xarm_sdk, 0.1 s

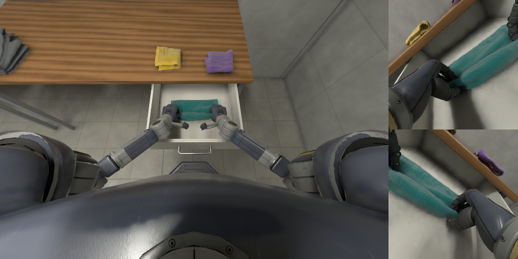R 451 -106 665, 24 9 -97, 97 7 25, 23, tips 15 30 124, 21 67 126, 4 71 126, -13 70 123, -30 70 112. L 454 102 666, 24 -9 -97, -97 7 -25, 21, tips 16 -30 124, 22 -65 127, 4 -68 126, -15 -68 124, -30 -68 112. Base. Head 0 69. Camera 87 0 1378, 36 0 -93, 0 -100 0
right.set_servo_cartesian([450.8, -105.7, 665.3, 165.6, -3.9, 95.3])
right.set_gripper_position(205)
right.move_thumb(14.9, 30.5, 124.1)
right.move_index(20.5, 66.7, 126.2)
right.move_middle(4.0, 70.5, 125.8)
right.move_ring(-13.0, 70.0, 123.2)
right.move_little(-30.2, 69.9, 112.5)
left.set_servo_cartesian([453.9, 101.8, 666.4, -165.7, -3.9, -95.3])
left.set_gripper_position(186)
left.move_thumb(15.6, -30.4, 124.4)
left.move_index(21.8, -65.0, 127.3)
left.move_middle(3.9, -67.8, 125.9)
left.move_ring(-14.6, -67.9, 123.8)
left.move_little(-30.3, -68.1, 112.4)
base.move(0.0, 0.0, 0.0)
head.move(-0.1, 68.8)

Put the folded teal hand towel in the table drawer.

right.set_servo_cartesian([453.3, -105.7, 665.4, 167.2, -4.1, 95.2])
right.set_gripper_position(605)
right.move_thumb(15.1, 4.2, 123.8)
right.move_index(21.5, 89.7, 125.2)
right.move_middle(4.0, 90.5, 124.8)
right.move_ring(-12.0, 88.0, 121.2)
right.move_little(-28.2, 87.9, 109.5)
left.set_servo_cartesian([456.4, 101.8, 664.6, -167.3, -4.0, -95.2])
left.set_gripper_position(615)
left.move_thumb(14.6, 0.6, 122.4)
left.move_index(19.8, -90.0, 123.3)
left.move_middle(4.2, -82.8, 126.0)
left.move_ring(-12.5, -86.9, 121.2)
left.move_little(-28.3, -87.1, 109.4)
base.move(0.1, 0.1, 0.0)
head.move(0.0, 68.7)
